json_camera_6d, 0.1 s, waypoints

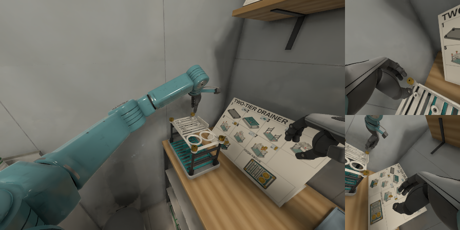R 326 81 301, 10 67 73, 27 -73 63, 33, tips 15 23 124, 24 71 126, 6 71 125. L 119 -37 621, 2 82 57, -9 57 -82, 35, tips 16 -22 125, 24 -72 126, 6 -72 126. Base. Head 34 29. Camera 508, 0 -87 -49
{"right": {"position": [0.326, 0.081, 0.301], "rotation": [-0.958, -0.137, 0.253, 0.271, -0.728, 0.630], "gripper": 0.033, "thumb": [0.015, 0.023, 0.124], "index": [0.024, 0.071, 0.126], "middle": [0.006, 0.071, 0.125]}, "left": {"position": [0.119, -0.037, 0.621], "rotation": [0.996, 0.033, -0.086, -0.090, 0.572, -0.816], "gripper": 0.035, "thumb": [0.016, -0.022, 0.125], "index": [0.024, -0.072, 0.126], "middle": [0.006, -0.072, 0.126]}, "base": [0.000, 0.000, 0.000], "head": [0.588, 0.511]}

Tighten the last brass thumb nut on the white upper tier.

{"right": {"position": [0.296, 0.072, 0.341], "rotation": [-0.988, -0.056, 0.143, 0.136, -0.745, 0.653], "gripper": 0.034, "thumb": [0.015, 0.022, 0.125], "index": [0.024, 0.071, 0.126], "middle": [0.006, 0.071, 0.126]}, "left": {"position": [0.116, -0.043, 0.647], "rotation": [0.994, -0.057, 0.094, 0.110, 0.512, -0.852], "gripper": 0.035, "thumb": [0.016, -0.022, 0.125], "index": [0.025, -0.072, 0.126], "middle": [0.006, -0.072, 0.125]}, "base": [0.000, 0.000, 0.000], "head": [0.583, 0.514]}
